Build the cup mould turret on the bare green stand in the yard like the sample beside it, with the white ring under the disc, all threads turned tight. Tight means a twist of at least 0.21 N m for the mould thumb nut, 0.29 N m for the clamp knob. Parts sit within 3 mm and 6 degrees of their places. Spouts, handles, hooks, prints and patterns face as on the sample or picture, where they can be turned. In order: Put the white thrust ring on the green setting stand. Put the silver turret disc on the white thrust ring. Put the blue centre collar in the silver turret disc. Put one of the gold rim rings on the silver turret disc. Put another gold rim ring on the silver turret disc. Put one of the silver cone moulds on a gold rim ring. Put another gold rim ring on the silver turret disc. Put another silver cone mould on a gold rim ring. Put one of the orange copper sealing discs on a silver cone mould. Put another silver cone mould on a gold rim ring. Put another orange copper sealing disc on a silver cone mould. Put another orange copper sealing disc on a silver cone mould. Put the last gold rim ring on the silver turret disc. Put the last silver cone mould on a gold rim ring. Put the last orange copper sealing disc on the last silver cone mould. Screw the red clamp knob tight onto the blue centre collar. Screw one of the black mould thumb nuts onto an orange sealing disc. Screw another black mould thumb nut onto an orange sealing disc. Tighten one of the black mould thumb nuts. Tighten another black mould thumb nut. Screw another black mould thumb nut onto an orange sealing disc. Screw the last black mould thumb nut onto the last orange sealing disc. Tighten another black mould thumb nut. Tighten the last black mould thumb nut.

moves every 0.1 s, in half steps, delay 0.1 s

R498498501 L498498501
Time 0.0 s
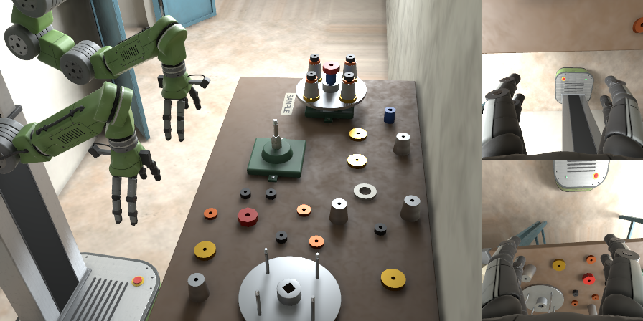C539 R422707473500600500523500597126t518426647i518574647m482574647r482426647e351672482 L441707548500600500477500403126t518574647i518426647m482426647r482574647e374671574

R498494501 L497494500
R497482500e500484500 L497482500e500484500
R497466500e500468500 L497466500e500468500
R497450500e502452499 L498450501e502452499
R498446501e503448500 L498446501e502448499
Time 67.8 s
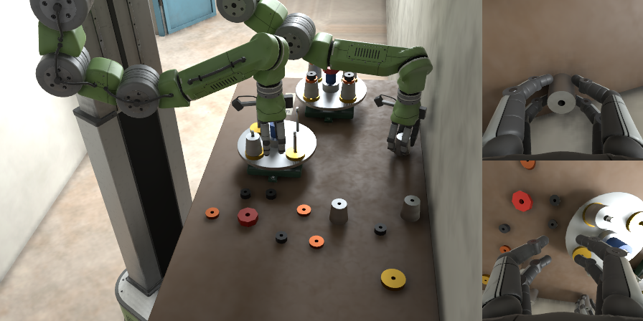C539 R504708510499600500496500600041t518471646i518529647m482527646r482472646e429660510 L591738546500600500554500584026t519520647i518478647m482477647r482520647e518660568

R558566414499510498500i500499500 Lt500496499i500504499m500504499r500496499
R550576424500508497500 Lt500490497i500509497m500509497r500490496
R541584437500508497500 Lt500486495i500514494m500514494r500483493
R527580455 Lt500488496m500514495r500485494
R516568473497504497500
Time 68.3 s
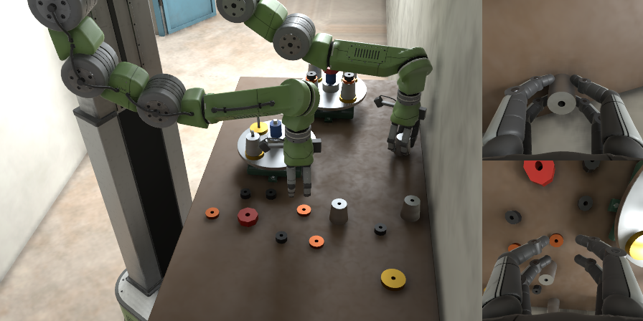C539 R517727492499600501503499600040t518472646i518528647m482528646r482472647e441663503 L591738546500600500554500584022t519518646i518480646m482479646r482518646e518661568

R507550486 L496490501i500514495m500514495
R502534496 L493480501i500515495r500486495
R499518498 L487458498
L475436493t499489496i500516494m500515495r500485494
R496500501502500499500 L454418487m500516495r500484494
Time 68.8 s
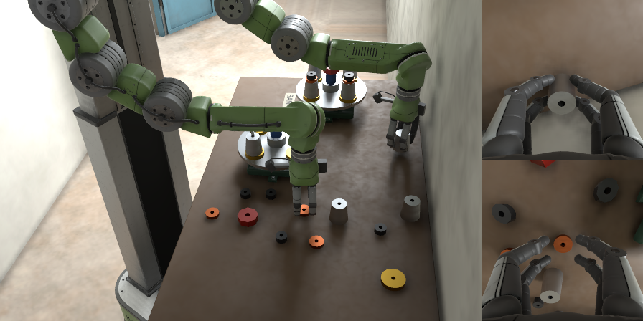C539 R518736490500600500504501600040t518472646i518528647m482528646r482472647e442665503 L589731545500600500554500584022t519518647i518480646m482479646r482518646e515662569

L430406481
L408406474
L394414470
R497498500 L386428467
L379440465
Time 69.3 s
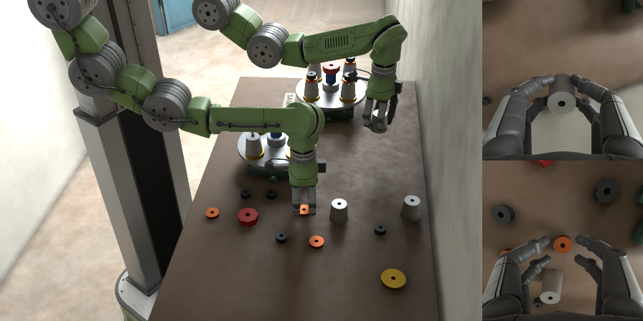C539 R518736490500600500504500600040t518472646i518528647m482528646r482472647e442665503 L567710539501600500554499584022t519518647i518480646m482479646r482518646e498667570

L375450464
L371458462500498503500
L371462462
L369464463
L380468470
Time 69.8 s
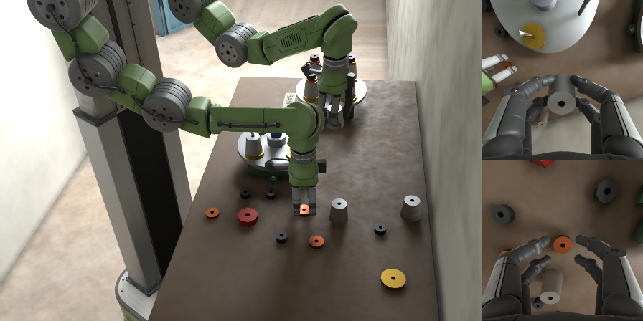C539 R518736490500600500504500600040t518472646i518528647m482528646r482472647e442665503 L535699530501600500554500584022t519518647i518480646m482479646r482518646e478665574

L398472478
L419486489
L439506503
L460520509
L478524509
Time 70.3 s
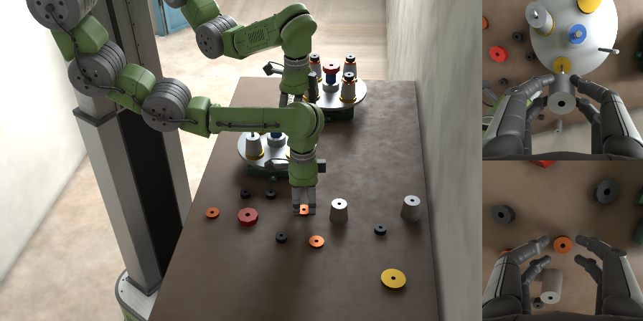C539 R518736490500600500504500600040t518472646i518528647m482528646r482472647e442665503 L517698528501600500554500584022t519518647i518480646m482479646r482518646e467664581

L490516504
L496508501
hold
hold
hold
L497504503
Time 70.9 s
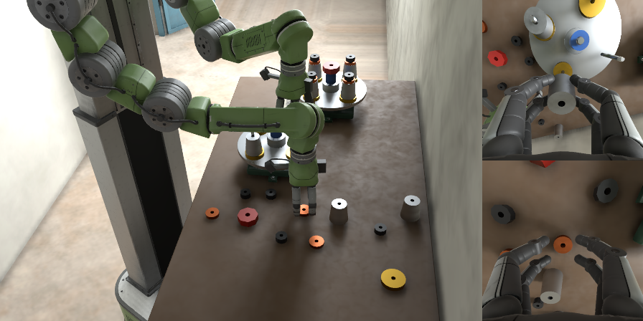C539 R518736490500600500504500600040t518472646i518528647m482528646r482472647e442665503 L516701528500600500554500584022t519518647i518480646m482479646r482518646e467666581

L497512503
L498518501
L498520501e500508500
L498530501e495506504
L497542500e492510507
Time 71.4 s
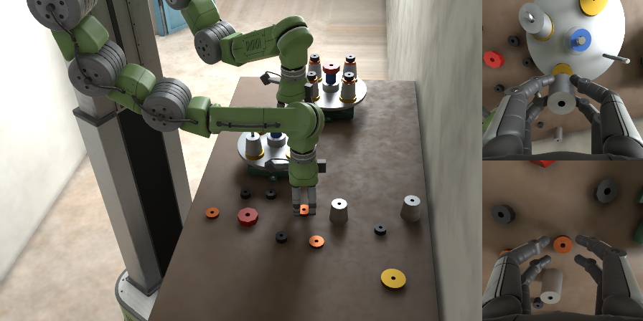C539 R518736490500600500504500600040t518472646i518528647m482528646r482472647e442665503 L516706529500600500554500584022t519518647i518480646m482479646r482518646e466668582

L497556500
L497562500
L497550500
L497532500
L498514501
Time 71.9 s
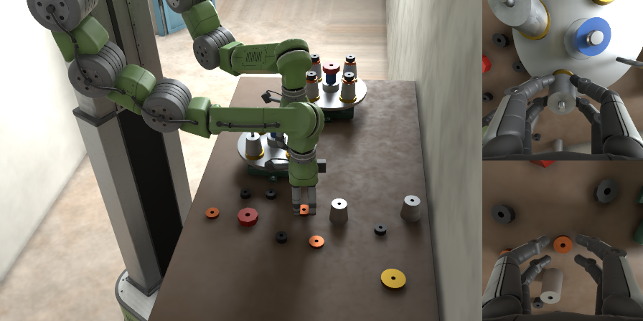C539 R518736490500600500504500600040t518472646i518528647m482528646r482472647e442665503 L516719528500600500554500584022t519518647i518480646m482479646r482518646e465673584

hold
hold
hold
R498512501t500505500i500495500m500496500r500505500 L497500500500498500500t499494498i500509498m500508498r500492498
R498524501 Lt500501500i500501500m500501500r500499500
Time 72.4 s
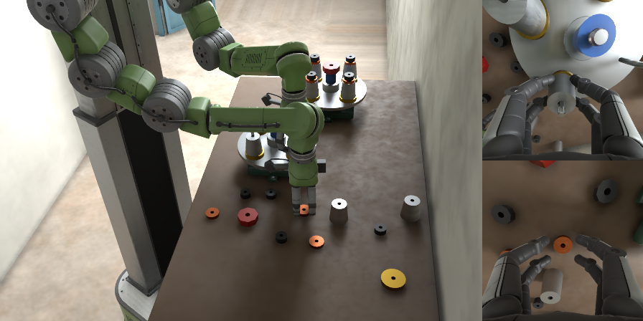C539 R518736490500600500504500600038t518473646i518527647m482527646r482473646e442665503 L516720528500600500553500585022t519518647i518480646m482479646r482518646e464674584

R497524500t500505500i500495500m500496500r500505500 L498498501i500499500m500499500r500501500
R497514500t500505500i500495500m500496500r500505500 L498498501t500502500i500499500m500499500r500502500
Rt500505500i500495500m500496500r500505500 L498496501t500502500i500498500m500498500r500502500
R498502501t500505500i500495500m500496500r500505500 L497492500t500503500i500498500m500497500r500502500
R497502500t500505500i500495500m500496500r500505500 L497484500t500509500i500491500m500492500r500509500
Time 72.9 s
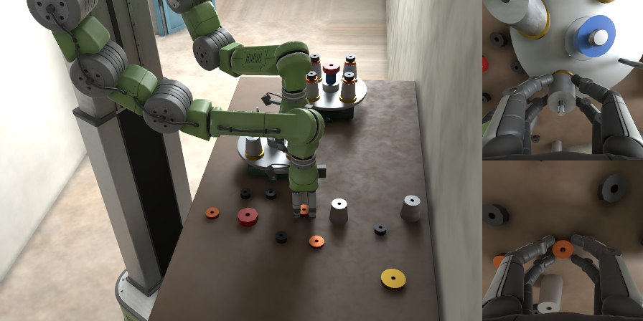C539 R518740490500600500504500600022t518482646i518520647m482521646r482480646e443666503 L516719528500600500553500585029t519521647i518477647m482476647r482521647e465673584

Rt500504500i500495500m500496500r500505500 L497472500i500493500m500494500
Rt500505500i500495500m500496500r500505500 L497450500i500496500m500497500
Rt500505500i500495500m500496500r500505500 L502432499t499501500
Rt500502500i500495500m500496500r500505500e500502500 L515436492e518456481
Rt500499500i500500499m500501500r500505500e500504500 L531452486e526456475
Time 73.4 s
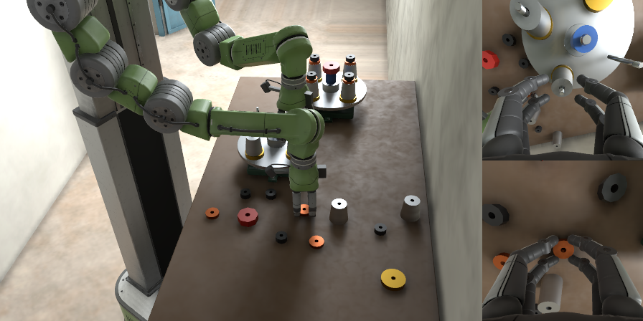C539 R518740490500600500504500600013t518487647i518515647m482516647r482487647e443666502 L517707528500600499553500585042t518529647i518471647m482471647r482529647e466667582

Rt500501500i500498500m500499500r500501500e500504500 L553478493e532468472
Rt500506498i500494498m500494498r500505498 L570498507
Rt500509497i500488496m500488496r500509496 L586518531
Rt500510496i500485494m500486494r500512494 L597532550
Rm500487495 L602540562
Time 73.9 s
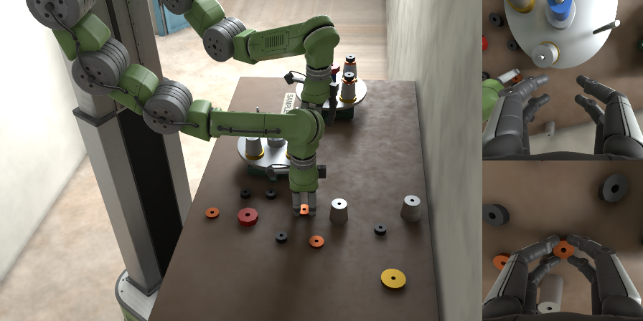C539 R518740490500600500504500600009t519489646i518513646m482514646r482489646e443666502 L536707532499600500553501585042t518529647i518471647m482471647r482529647e476664576

R497500503i500487495 L599538562
R495490504m500489496 L586532552
R497476505 L565524541500502497500
R498450513500502500500 L544516528
R494430524500504500500 L523508517
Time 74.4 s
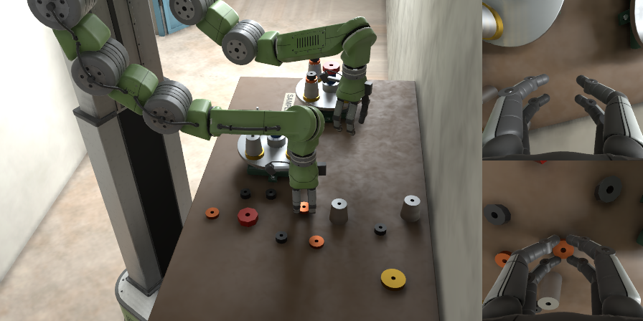C539 R518735491500600500505500600009t519489646i518513646m482514646r482489645e442666503 L556715544499600499554501584042t518529647i518471647m482471647r482529647e486665575

R493410543500506500500 L507502508
R493402562500508500500 L500498503
R493398580500510500500
R494404590501512502500
R494410590501512502500 L497500500
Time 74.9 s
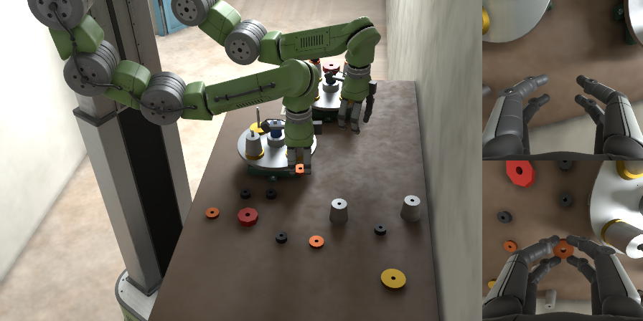C539 R517712507501600500512500599009t519489646i518513646m482514646r482489645e440662509 L557716545500600500554500584042t518529647i518471647m482471647r482529647e487666575

R493418586501512502500
R492434573501510502500
R493454559501508502500
R494486548500506500500
R495510539500504500500
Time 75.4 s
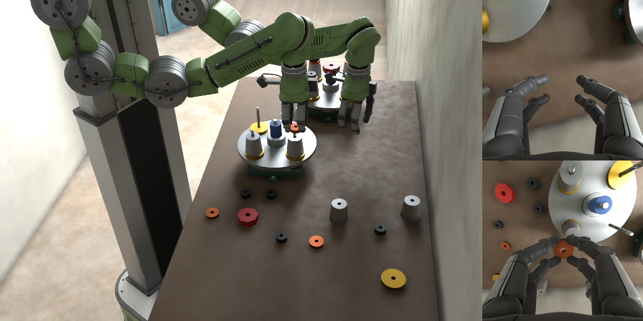C539 R516698525501600500520500598009t519489646i518513646m482514646r482489645e442657515 L557716545500600500554500584042t518529647i518471647m482471647r482529647e487666575

R496522525
R498518513500502500500
R498510504
R496504501
hold
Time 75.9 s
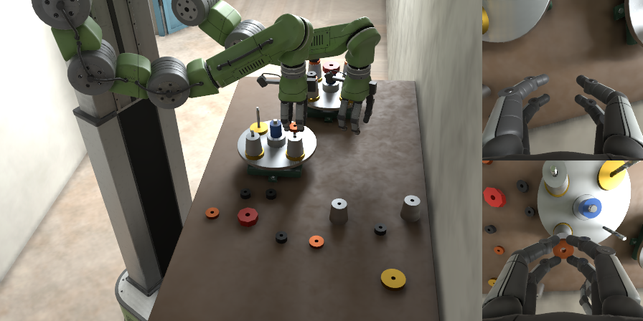C539 R516702528500600499522500598009t519489646i518513646m482514646r482489645e442659517 L558716545500600500554500584042t518529647i518471647m482471647r482529647e487666575

hold
Ri501487495m501489496r501510496
hold
R499502498
R497506497
R495510497
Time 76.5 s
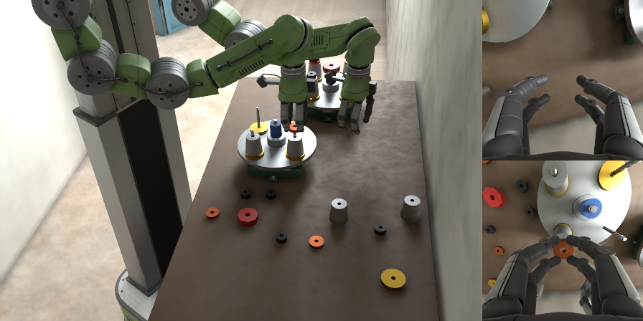C539 R516703528500600500522500598009t519489646i518513646m482514646r482489646e442659517 L558716545500600500554500584042t518529647i518471647m482471647r482529647e487666575

R496512498
R497514500
R497516500
R497520500
R497516500
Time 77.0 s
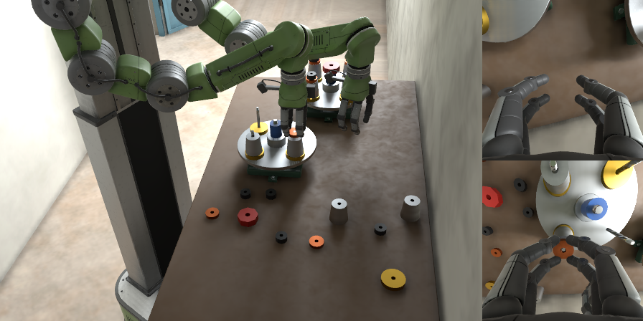C539 R516708528500600500522500598009t519489646i518513646m482514646r482489646e441661516 L557716545500600500554500584042t518529647i518471647m482471647r482529647e487666575

R497510500
hold
R497500500
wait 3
Rt499504498i501494498m501494498r501505498 Lt500503500i500497500m500497500r500503500
R497500500500498500500t500500501i500499500m500499500r500501500
Rt500499500i500501500m500501500r500499500
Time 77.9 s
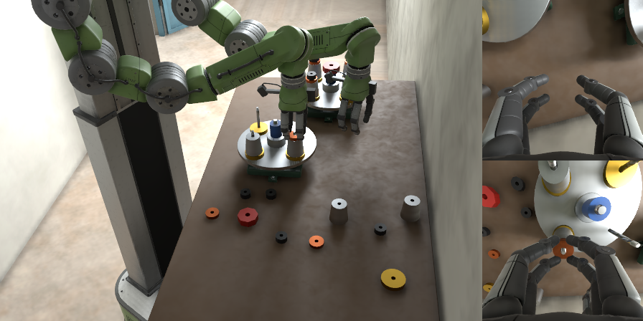C539 R516709528500600500521500598010t519488647i518513646m482514646r482488646e441662516 L557716545500600500554500584046t518531647i518469647m482469647r482531647e487666575

R497498500t500499500i500502500m500502500r500499500
Rt500498500i500502500m500502500r500498500
R496494498t500497500i500503500m500503500r500497500 L497498497
R496484498t500490500i500509500m500510500r500490500 L494498490
R492472497t500487499i500514499m500513500r500486500 L490496477
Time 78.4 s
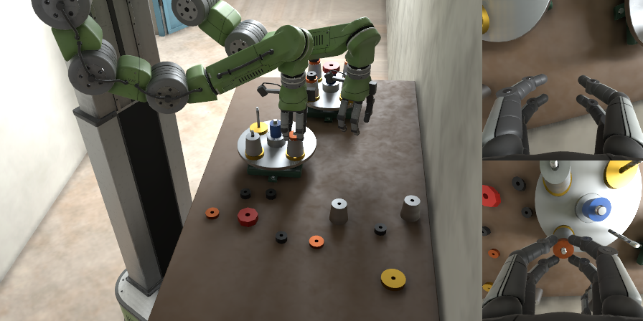C539 R516708528500600500521500598020t519483647i518518646m482519646r482484646e441661516 L557716544500600500554500584048t518531647i518468647m482468647r482532647e487666575

R479464489t500490500i500510500m500509501 L484496458
R463466479i500505500m500504500 L479496436
R441484464 L470498412
R422506451 L466500394
R405526440 L462502384
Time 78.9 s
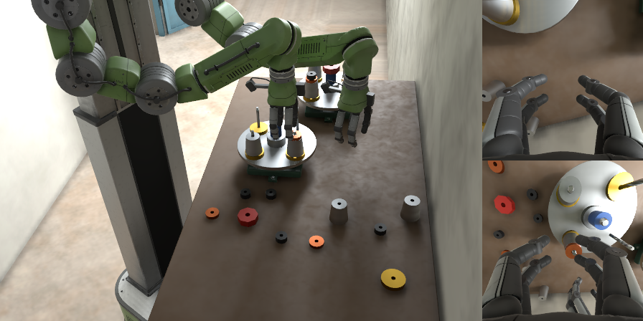C539 R505703521501600500521500598039t519473647i518528646m482527646r482472646e431662513 L552716527500600500554500584048t518531647i518468647m482468647r482532647e488666568

R395538435 L461504380500500500500
R390546432 L461510380
R388548430 L462514381
R390554432 L463518389
R395560435 L467522399
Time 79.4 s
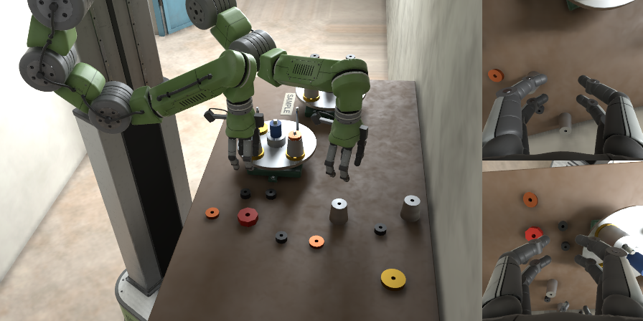C539 R478714504501600500521500598039t519473647i518528646m482527646r482472646e403670509 L543719496500600501554499584048t518531647i518468647m482468647r482532647e492663553

R406570441498502501500 L474524422
R420578451 L482526444
R441576466 L491522468
R464564481 L495518486
R482546492
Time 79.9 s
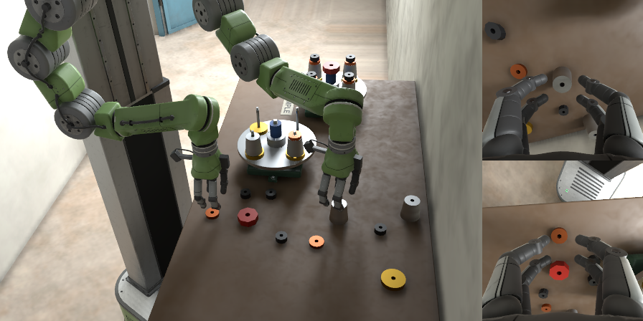C539 R461732492500600500522500598039t519473647i518528646m482527646r482472646e386674513 L539725483500600501554499584048t518531647i518468647m482468647r482532647e493662545

R493528498
R497512500500500500500 L500498503
hold
R498500501
hold
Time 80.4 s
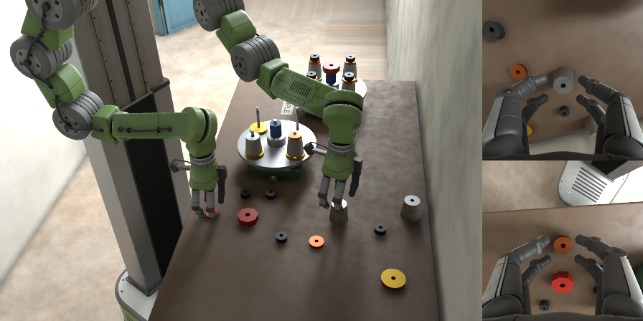C539 R460736492500600500522500598039t519473647i518528646m482527646r482472646e386675514 L539726483500600500554500584048t518531647i518468647m482468647r482532647e493662545

hold
hold
R500498503 L500498503
R501498504 L501498504
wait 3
L498516501t500495500i500506500m500505500r500494500
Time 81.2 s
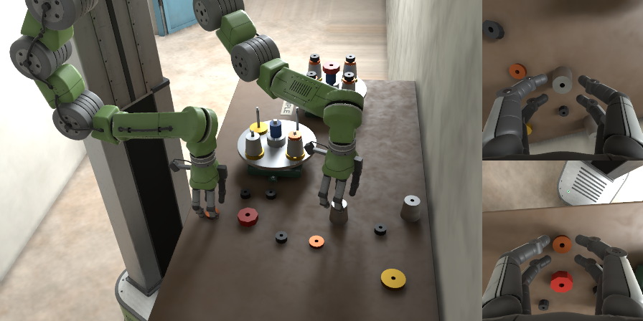C539 R460736492500600500522500598039t519473647i518528646m482527646r482472646e386675514 L539726483500600500554500584048t518531647i518468647m482468647r482532647e493662545

L498532501
L497546503t500495500m500506500
L498548501t500494500i500506500m500506500r500494500
L498542501t500495500i500506500m500506500r500494500
L498528501t500494500i500506500m500506500r500494500
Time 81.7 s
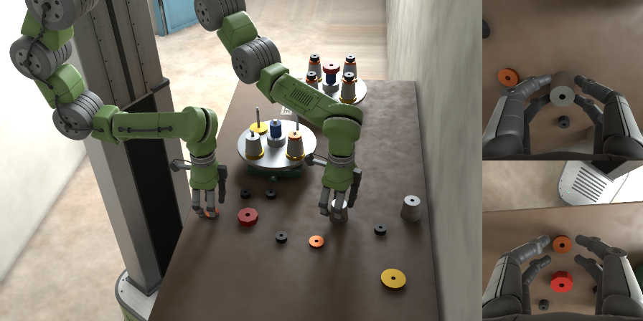C539 R460736492500600500522500598039t519473647i518528646m482527646r482472646e386675514 L539736483500600501554500584031t518523647i518476647m482476647r482524647e494663544

L498512501t500495500i500506500m500506500r500494500
Lt500499500i500503500m500501500r500498500
Lt500495498i500507497m500507497r500493497
L500502503t500491496i500513495m500513495r500487495
Lt500487495i500517493m500518493r500482493
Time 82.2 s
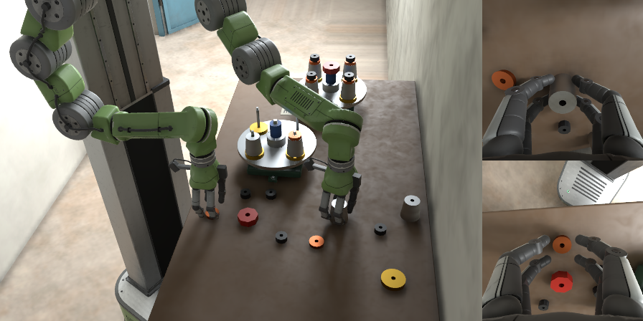C539 R460736492500600500522500598039t519473647i518528646m482527646r482472646e386675514 L539738483500600500554500584024t518520646i518480646m482479646r482520646e494664544

Lt500489496
Lr500484494
L498496501
L497486503
L495470507
L487444519
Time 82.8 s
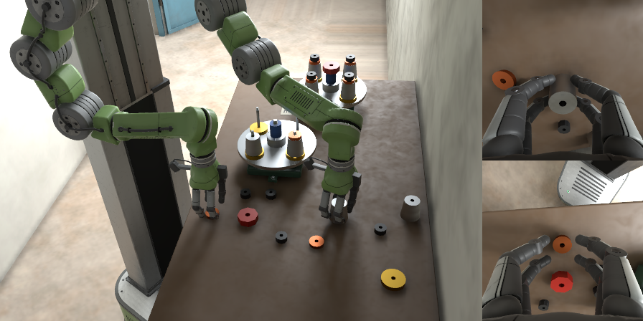C539 R460736492500600500522500598039t519473647i518528646m482527646r482472646e386675514 L539736483500600500554500584022t519519646i518481646m482480646r482519646e493664545

L479420534
L464408559
L451404580
L441410597
L437418604
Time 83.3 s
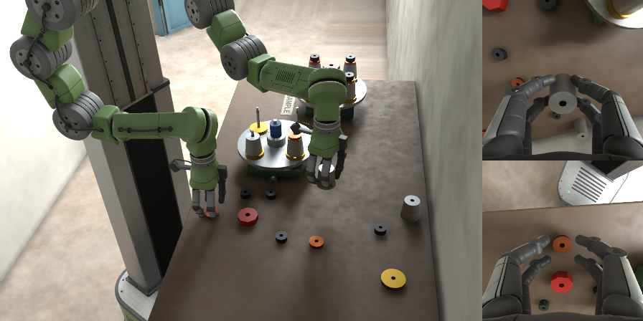C539 R460736492500600500522500598039t519473647i518528646m482527646r482472646e386675514 L529714499501600499554500584022t519519646i518481646m482480646r482519646e483667560

L435428605
L437434604
L440450598
L440468595
L437486604
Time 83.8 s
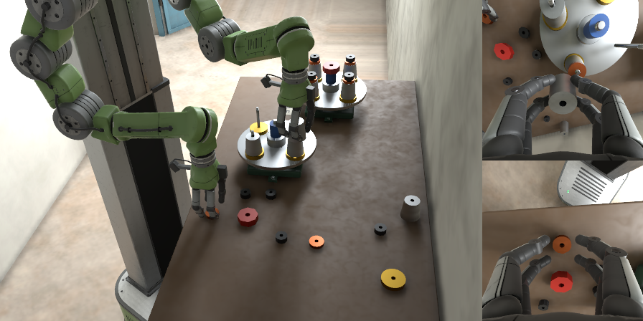C539 R460736492500600500522500598039t519473647i518528646m482527646r482472646e386675514 L514700524501600499554501584022t519519646i518481646m482480646r482520646e467663581

Re500502500 L430494615e411460605
L426498621e402460607
Re500494500 L427498617e403478596
L438500599503502500500e419500571
Re500492500 L451500578e434506550
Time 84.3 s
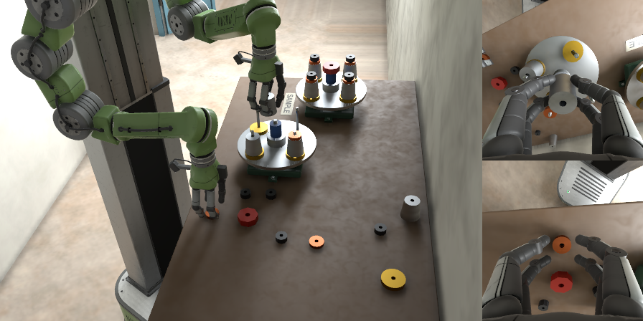C539 R460735492500600500522500598039t519473647i518528646m482527646r482472646e386674514 L496698552501600499554500584022t519519646i518481646m482480646r482520646e444658605

Re500494500 L468508549e456512528
Re500490500 L484510527501500502500e475510514
L494510511
Li501515495m501516495r501484494
Lt499491497i501515495m501516495r501484494
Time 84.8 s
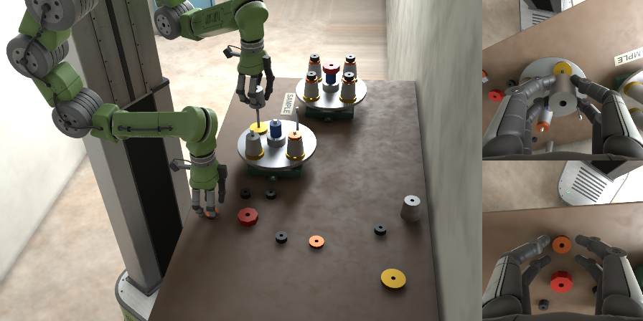C539 R460736492500600500522500598039t519473647i518528646m482527646r482472646e386673514 L492700559500600500554500584022t519519646i518481646m482480646r482520646e437660609

Li501515495m501516495r501484494
Li501515495m501516495r501483494
Li501515494m501516494r501484494
Li501515494m501516494r501484494
L499502498i501515494m501516494r501484494
Li502515494m502515494r501484494
L500500500i502515494m502515494r502484494
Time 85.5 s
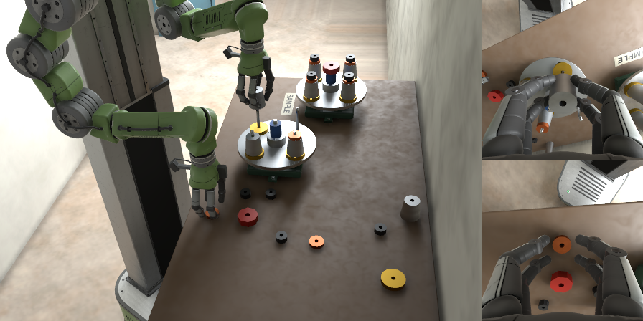C539 R460736492500600500522500598039t519473647i518528646m482527646r482472646e386673514 L492701559500600500554500584021t519519646i518481646m482480646r482520646e437660609

Li502515494m502515494r502484494
Li502515494m502515494r502484494
L500502500i502515494m502515494r502484494
L499508498i502515494m502515494r502484494
L499516498i502515495m502515495r502484494
L500518500i502515495m502515495r502484494
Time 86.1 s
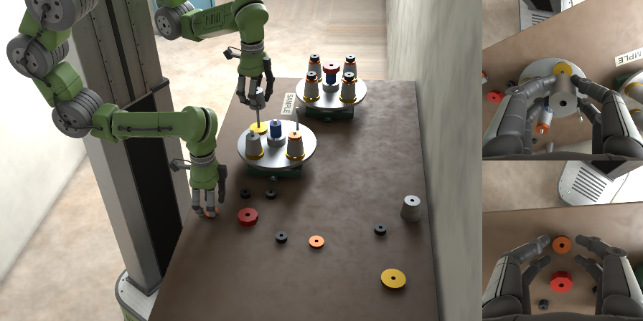C539 R460736492500600500522500598039t519473647i518528646m482527646r482472646e386673514 L492702559500600500554500584022t519519646i518481646m482481646r482520646e437662609

L500526500i502515495m502515495r502484494
L498538501i502515494m502515494r502484494
L497552500i502515494m502515494r502484494
L500560500i502515494m502515494r502484494
L500556500i502515494m502515494r502484494
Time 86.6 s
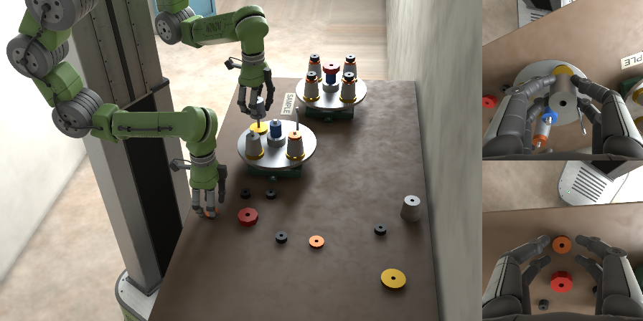C539 R460736492500600500522500598039t519473647i518528646m482527646r482472646e386673514 L492712559500600500554500584022t519519646i518481646m482481646r482520646e436667610

L500542500i502515495m502515495r502484494
L498522501i502515495m502515495r502484494
L498508501i502515495m502515495r502484494
Li502515494m502515494r502484494
Li502515494m502515494r502484494
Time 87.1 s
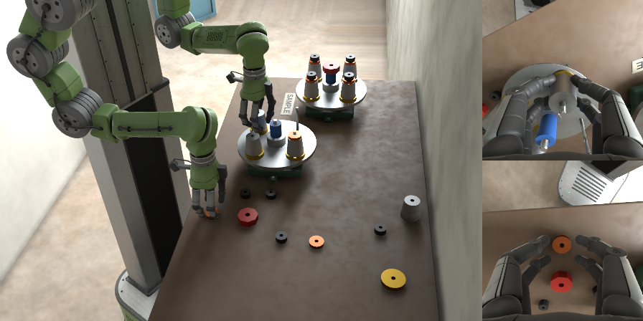C539 R460736492500600500522500598039t519473647i518528646m482527646r482472646e386673514 L492719559500600500554500584022t519519646i518481646m482480646r482520646e435668610

Li502515494m502515494r502484494
R500508500t499506499i500496500m500496500r500504500 Lt499495499i501508498m501508498r501492498
R500520500t499506499 L500502500500498500500t500499500i500500501m500500501r500499500
R500526500t500505500i500496500m500496500r500504500 L500500500t500501500i500499500m500499500r500501500
R500520500t500504500i500496500m500496500r500504500 Lt500502500i500498500m500499500r500502500
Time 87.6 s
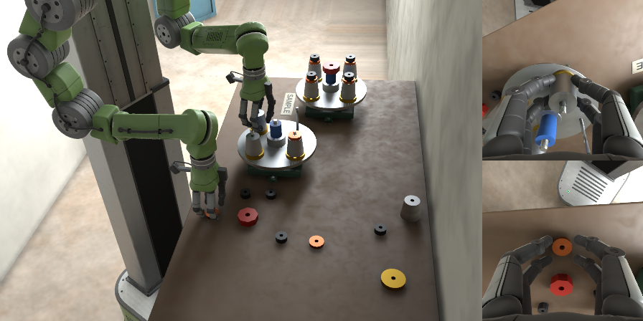C539 R460739492500600500522500598030t518478646i518524646m482524646r482476646e386674514 L492719559500600500554500584024t519520646i518480647m482479647r482521646e435668610

Rt500504500i500496500m500496500r500504500 Lt500502500i500498500m500498500r500502500
R500502500t500504500i500496500m500496500r500504500 L500498500t500503500i500497500m500497500r500503500
Rt500504500i500496500m500496500r500504500 L500490500t500508500i500491500m500492500r500507500
Rt500504500i500496500m500496500r500504500 L500478500t499509500i500490500m500492500r500508500
Rt500504500i500496500m500496500r500504500 L500460500t499505500i500494500m500495500r500505500
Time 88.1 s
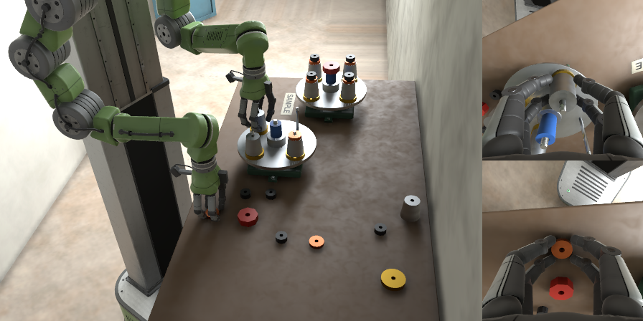C539 R460740492500600500522500598020t518484646i518519646m482518646r482481646e386674514 L492717559500600500554500584040t519528646i518472647m482472647r482527647e436668610

Rt500504500i500496500m500496500r500504500 L500440500m500499500
Rt500504500i500496500m500496500r500504500 L506434492i500501500
Rt500505500i500496500m500496500r500504500 L517442483
Rt500499500i500496500m500501500r500504500 L536460465
Rt500499500i500501500r500504500 L559476449
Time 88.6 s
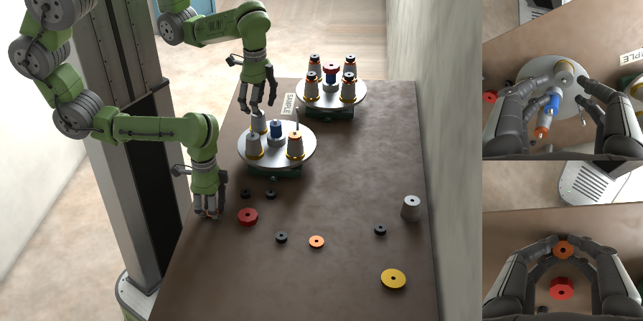C539 R460740492500600500522500598012t518487647i518515647m482515647r482486646e386674514 L495704556500600500554500584043t518529646i518471647m482471647r482529647e441664605

Rt500503499i500498499m500497499r500501499 L578486429
Rt500507498i500494498m500491497r500505498e498502501 L591490415e592492417
R500496500t500510496i500488495m500486495r500511495e498504501 L595492411e592480417
R501484502t500510496i500486495m500486495r500513495e500504500 L592496414e587474421
R505460509500498500500m500488496 L584502429
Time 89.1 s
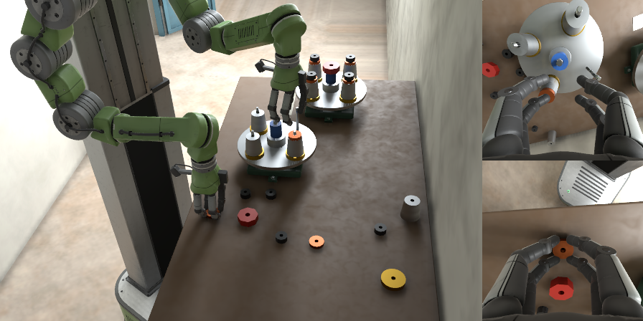C539 R460739492500600500522500598009t519489646i518513646m482513646r482488646e386675514 L517701536499600501554500584042t518529646i518471647m482471647r482529647e463661585

R512436519500496500500 L570508449
R525416537500490500500i500488495 L561514481
R536402556500486500500 L557520516
R549400574500482500500 L561526551
R560406586500480500500 L567532577
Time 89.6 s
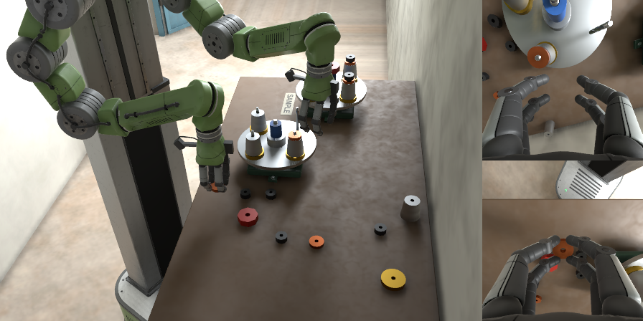C539 R467718502501600499513500599008t519489646i518513646m482513646r482488646e392671511 L534706533500600500554500584042t518529646i518471647m482471647r482529647e474662577

R566416594501478502500 L574536590
R569422597501476502500 L575538594
R562432589501478502500 L567534585502502499500
R550442576502482499500 L554526570
R539466559502484499500 L538518549
